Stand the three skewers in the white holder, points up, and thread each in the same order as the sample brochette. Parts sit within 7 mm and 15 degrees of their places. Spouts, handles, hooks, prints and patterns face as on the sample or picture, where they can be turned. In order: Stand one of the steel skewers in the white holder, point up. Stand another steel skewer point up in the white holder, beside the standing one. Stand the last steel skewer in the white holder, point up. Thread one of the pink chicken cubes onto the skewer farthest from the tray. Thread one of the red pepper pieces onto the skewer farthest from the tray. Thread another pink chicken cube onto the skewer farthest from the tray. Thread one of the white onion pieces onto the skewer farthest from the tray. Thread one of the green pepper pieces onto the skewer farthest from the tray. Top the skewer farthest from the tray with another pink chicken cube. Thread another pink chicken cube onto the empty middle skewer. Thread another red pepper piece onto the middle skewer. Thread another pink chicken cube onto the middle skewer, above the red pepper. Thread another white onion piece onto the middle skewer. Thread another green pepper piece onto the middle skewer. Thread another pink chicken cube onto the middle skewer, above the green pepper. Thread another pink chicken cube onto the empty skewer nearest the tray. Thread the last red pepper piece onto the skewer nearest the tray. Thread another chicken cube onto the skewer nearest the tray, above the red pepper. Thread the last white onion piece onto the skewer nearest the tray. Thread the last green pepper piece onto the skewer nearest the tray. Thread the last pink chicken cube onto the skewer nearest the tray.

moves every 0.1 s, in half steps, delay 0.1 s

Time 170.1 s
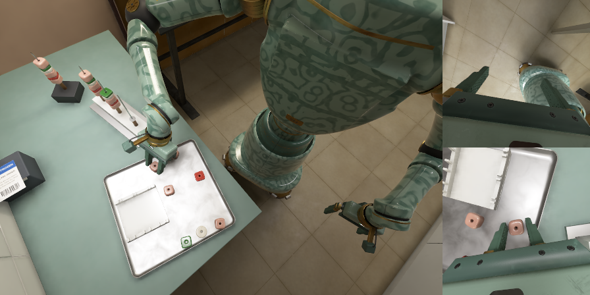C565 R453660304476590464417501556032e448595393 L615686270500600500415500553110e670634317

R500498500500500500494
hold
R500498500500500500494
hold
R501500502500500500494
R501494502
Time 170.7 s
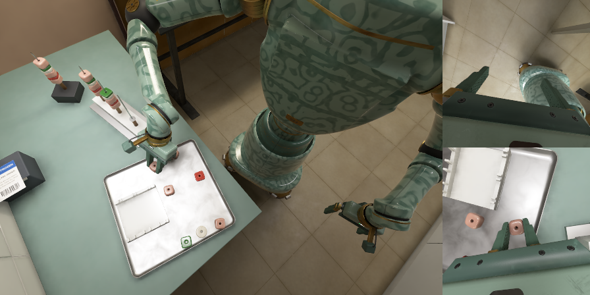C565 R453660304476590464417501556027e448595393 L615686270500600500415500553110e670634317

R500468500
R499440503
R499422516
R499414532500502500500
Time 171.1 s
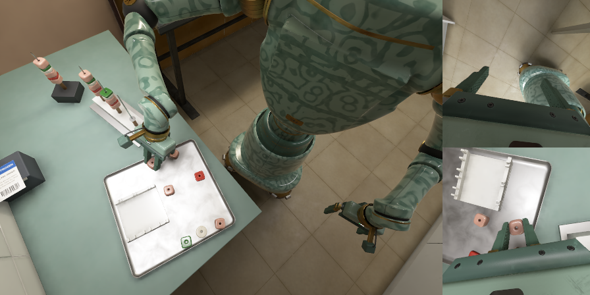C565 R453651305476590464417501556027e447592394 L615686270500600500415500553110e670634317

R498416548
R497420558
R497422563500502500500
R495422564
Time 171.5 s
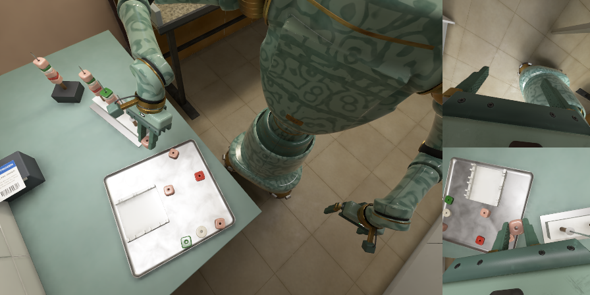C565 R452633316475590463418501557027e446582404 L615686270500600500415500553110e670634317

R491424565502502499500
R487426566502502499500
R474434568
R460444570500502500500
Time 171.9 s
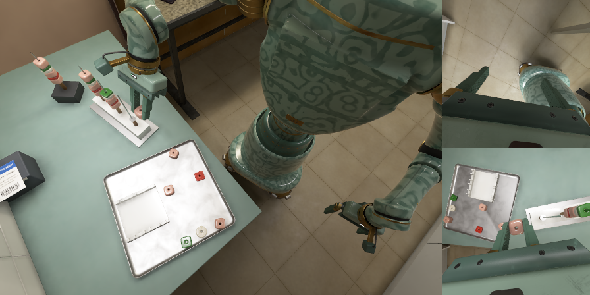C565 R450616330475590464419500558027e450572419 L615686270500600500415500552110e670634317

R446460569
R436474563502502499500
R436488551e528490542
R450498538500502500500
